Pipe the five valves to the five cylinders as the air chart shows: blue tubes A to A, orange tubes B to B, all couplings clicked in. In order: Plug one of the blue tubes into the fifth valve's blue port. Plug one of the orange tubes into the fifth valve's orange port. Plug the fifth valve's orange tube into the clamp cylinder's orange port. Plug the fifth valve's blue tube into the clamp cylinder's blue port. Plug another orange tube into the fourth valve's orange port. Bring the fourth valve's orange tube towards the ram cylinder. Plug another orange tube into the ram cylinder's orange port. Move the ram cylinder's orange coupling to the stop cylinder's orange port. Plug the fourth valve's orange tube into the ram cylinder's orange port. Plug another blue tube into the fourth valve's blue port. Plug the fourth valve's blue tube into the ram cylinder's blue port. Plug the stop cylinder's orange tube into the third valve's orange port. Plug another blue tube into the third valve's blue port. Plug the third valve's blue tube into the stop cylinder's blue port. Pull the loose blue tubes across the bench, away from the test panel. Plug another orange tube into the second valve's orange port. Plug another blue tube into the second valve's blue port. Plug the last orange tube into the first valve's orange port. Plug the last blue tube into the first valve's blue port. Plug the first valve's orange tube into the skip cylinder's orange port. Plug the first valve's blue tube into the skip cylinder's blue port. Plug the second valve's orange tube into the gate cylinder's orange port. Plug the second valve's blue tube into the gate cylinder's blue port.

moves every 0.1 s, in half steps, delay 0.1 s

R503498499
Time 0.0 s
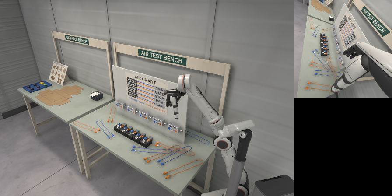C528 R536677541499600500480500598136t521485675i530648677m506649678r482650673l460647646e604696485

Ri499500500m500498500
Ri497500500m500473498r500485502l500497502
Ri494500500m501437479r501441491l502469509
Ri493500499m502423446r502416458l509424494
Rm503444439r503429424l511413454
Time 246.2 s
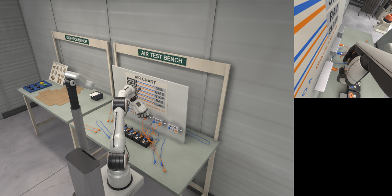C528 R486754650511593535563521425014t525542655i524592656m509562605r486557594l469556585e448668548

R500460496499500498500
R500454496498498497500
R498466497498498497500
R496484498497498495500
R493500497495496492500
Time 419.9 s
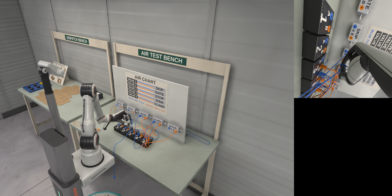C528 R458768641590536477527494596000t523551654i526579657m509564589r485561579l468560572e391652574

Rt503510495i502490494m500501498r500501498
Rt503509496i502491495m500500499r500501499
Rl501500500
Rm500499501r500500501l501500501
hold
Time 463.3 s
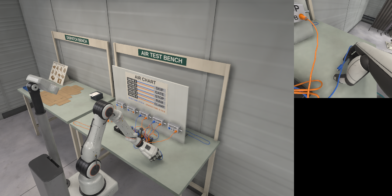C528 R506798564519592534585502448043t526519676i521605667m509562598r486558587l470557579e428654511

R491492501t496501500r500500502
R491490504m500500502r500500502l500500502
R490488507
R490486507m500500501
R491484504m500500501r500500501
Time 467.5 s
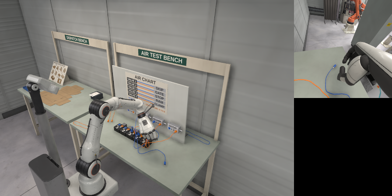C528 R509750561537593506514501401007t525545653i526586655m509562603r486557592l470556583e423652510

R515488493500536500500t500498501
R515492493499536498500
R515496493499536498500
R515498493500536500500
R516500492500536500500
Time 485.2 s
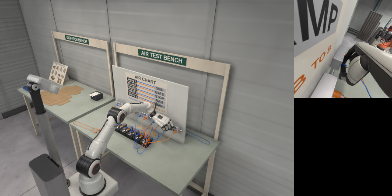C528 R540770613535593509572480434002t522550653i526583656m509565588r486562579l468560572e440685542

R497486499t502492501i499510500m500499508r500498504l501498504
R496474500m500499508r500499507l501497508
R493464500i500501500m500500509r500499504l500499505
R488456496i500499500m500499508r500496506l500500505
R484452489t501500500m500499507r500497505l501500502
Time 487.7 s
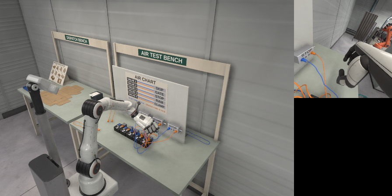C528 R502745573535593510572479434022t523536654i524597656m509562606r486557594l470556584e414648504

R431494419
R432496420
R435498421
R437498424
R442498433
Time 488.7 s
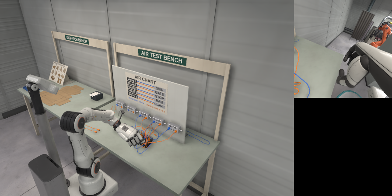C528 R474744540535593509572480434022t523536654i524597656m509562606r486557594l470556584e398644466

hold
hold
hold
hold
B500499501
B500495502
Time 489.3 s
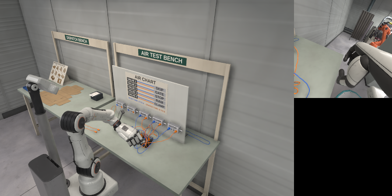C528 R474744540534593509572480434022t523536654i524597656m509562606r486557594l470556584e398644466

B500488504
B500481506
B500476508
B500470510
B499464512
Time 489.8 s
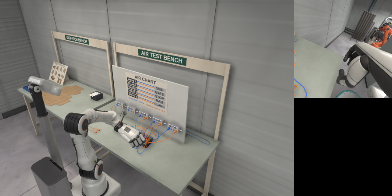C528 R479744536534593509574479435022t523536654i524597656m509562606r486557594l470556584e404644461

B499459514
B500454516
B500449517
B500445519
B500441520
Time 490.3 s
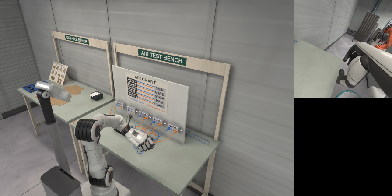C528 R493744525534593511577479440022t523536654i524597656m509562606r486557594l470556584e422644447

B500437522
B500434523
B500431524
B500429524
B501427525
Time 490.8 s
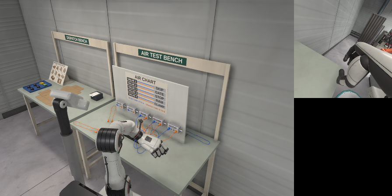C528 R515744512533593514582479447022t523536654i524597656m509562606r486557594l470556584e450644428

B501426525
B500426525
B500427525
B500427525
B501427525
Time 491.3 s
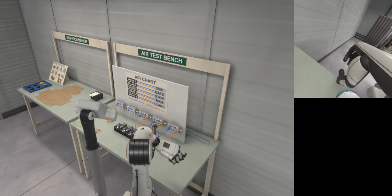C528 R541744498531593517587480455022t523536654i524597656m509562606r486557594l470556584e484644408

B500430524
B500431523
B500435522
B500439521
B500442520
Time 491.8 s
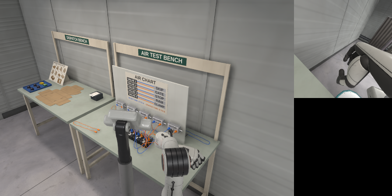C528 R567744487529593520590480463022t523536654i524597656m509562606r486557594l470556584e518644393

B500445519
B500451517
B500455515
B500459514
B500465512
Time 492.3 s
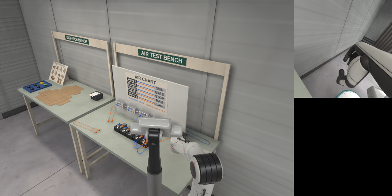C528 R586744481528593522593480469022t523536654i524597656m509562606r486557594l470556584e545644383

B500472510
B500478508
B500484506
B499489503
B500495501
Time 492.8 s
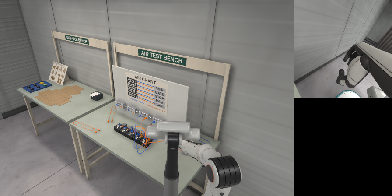C528 R596744479527594523594480472022t523536654i524597656m509562606r486557594l470556584e559644379

B502496502
B507493505
R502500500 B512487509
B518480513
B523475517
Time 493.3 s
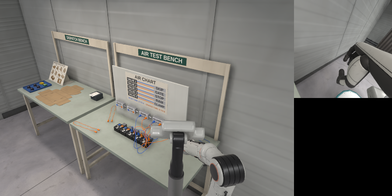C528 R598744482527593523594479473022t523536654i524597656m509562606r486557594l470556584e563644381

B527471520
B532466523
B536461527
B539458529
B543455531
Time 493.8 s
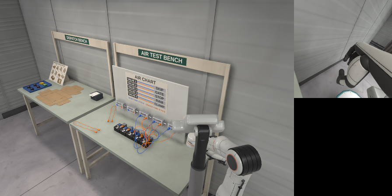C528 R611744497525593526596479482022t523536654i524597656m509562606r486557594l470556584e583644393

B546452533
B548449535
B548449535
B548449536
B548449536
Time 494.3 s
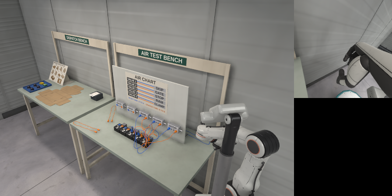C528 R626744519522593528598480493022t523536654i524597656m509562606r486557594l470556584e612644414

B548449535
B548450534
B545452533
B542455531
B539458529
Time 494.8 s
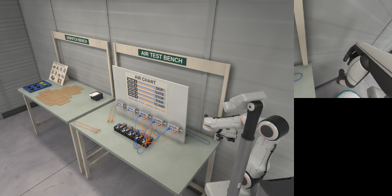C528 R639744547518594531598480506022t523536654i524597656m509562606r486557594l470556584e639644441

B536462526
B532466524
B528471521
B523475517
B518480513
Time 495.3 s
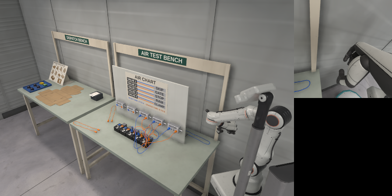C528 R646744568515594532597480515022t523536654i524597656m509562606r486557594l470556584e657644462

B512486510
B507492506
hold
hold
hold
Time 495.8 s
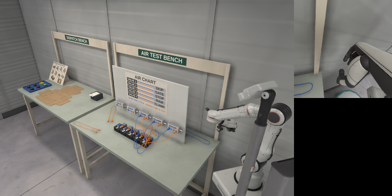C528 R647744575514594533596480518022t523536654i524597656m509562606r486557594l470556584e662644469

hold
hold
E504500
E524500
E554501
E583501
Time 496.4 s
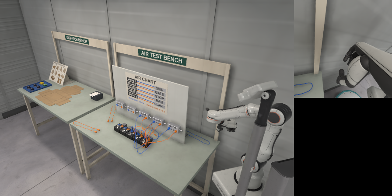C528 R647744574514593533596480518022t523536654i524597656m509562606r486557594l470556584e662644469

E596501
E587501
E559501
hold
hold
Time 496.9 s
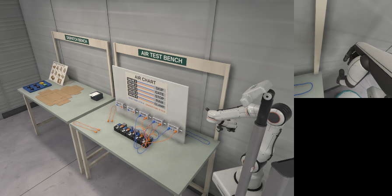C528 R647744574514593533596480518022t523536654i524597656m509562606r486557594l470556584e662644469

hold
hold
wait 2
R496502501494496500500
R489506502487492501500
R483512505481488503500
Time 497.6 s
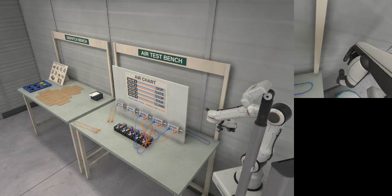C528 R647744574513594532596480520022t523536654i524597656m509562606r486557594l470556584e662644470

R477514507476484503500
R471514507473480503500
R470514508473478505500
R470514508473478505500
R470514508473476505500
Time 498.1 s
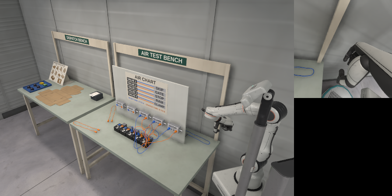C528 R640748575508599511592488538022t523536654i524597656m509562606r486557594l470556584e658643474

R468516509474474507500
R470514511475474508500
R471514512478474509500
R471514512478472509500
R471514512478472509500
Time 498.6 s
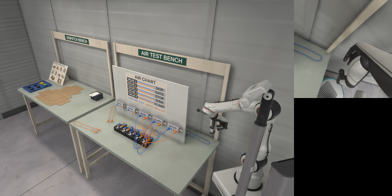C528 R630753577503599488580505560022t523536654i524597656m509562606r486557594l470556584e654643481

R469512514480472510500
R468512515482470510500
R471512515484470512500
R471514515484470512500
R471512518485470510500
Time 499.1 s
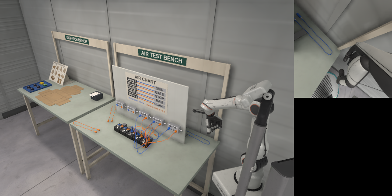C528 R621757580501595469559524577022t523536654i524597656m509562606r486557594l470556584e649644489

R472512519486470512500
R472512519488470513500
R470512521489468515500
R470512521491468514500
R472512522492470515500
